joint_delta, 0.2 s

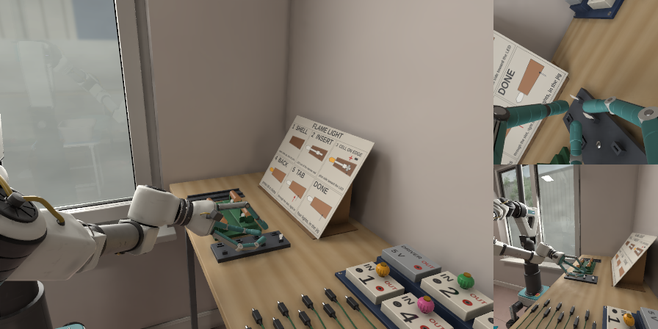R joints 45 58 -90 110 -27 -54 -74, 644 -236 53, 90 1 -43, -43 1 -90, 20, tips 0 -17 200, 15 8 199, -14 9 200. Torso joints 363. Base. Camera 347 -911 492, 34 88 -33, 94 -35 0

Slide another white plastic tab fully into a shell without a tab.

R505499490492488501508500i500500500m500500500 B500500500
